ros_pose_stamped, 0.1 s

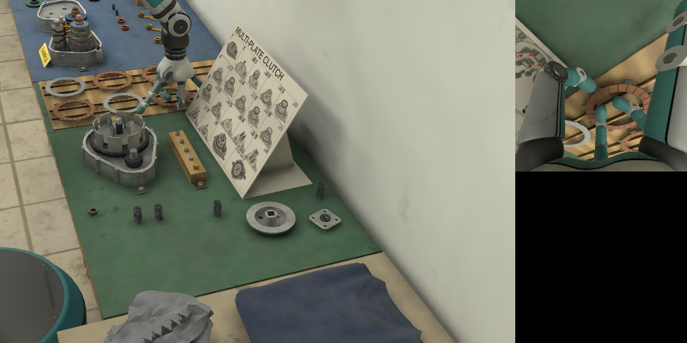R 633 56 820, 0 0 -100, 0 100 0, 34, tips 0 -25 132, 113 -37 129, 15 21 133, -14 20 133, -110 -36 131. Base. Camera 136 -1661 1859, 33 74 -58, 93 -37 6
pose: {position: {x: 0.6331, y: 0.0559, z: 0.8195}, orientation: {x: -0.002, y: -1.000, z: -0.001, w: 0.001}}
gripper: {position: 0.0343}
thumb: {thumb_x: 0.0000, thumb_y: -0.0253, thumb_z: 0.1325}
index: {index_x: 0.1125, index_y: -0.0370, index_z: 0.1294}
middle: {middle_x: 0.0150, middle_y: 0.0207, middle_z: 0.1328}
ring: {ring_x: -0.0144, ring_y: 0.0200, ring_z: 0.1325}
little: {little_x: -0.1105, little_y: -0.0357, little_z: 0.1314}
base: {forward: 0.0000, left: 0.0000, turn_left: 0.000}

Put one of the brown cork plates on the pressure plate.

pose: {position: {x: 0.6336, y: 0.0554, z: 0.8105}, orientation: {x: 0.000, y: -1.000, z: 0.001, w: 0.000}}
gripper: {position: 0.0341}
index: {index_x: 0.1124, index_y: -0.0370, index_z: 0.1295}
middle: {middle_x: 0.0146, middle_y: 0.0203, middle_z: 0.1332}
ring: {ring_x: -0.0147, ring_y: 0.0202, ring_z: 0.1330}
little: {little_x: -0.1132, little_y: -0.0368, little_z: 0.1283}
base: {forward: 0.0000, left: -0.0002, turn_left: 0.000}
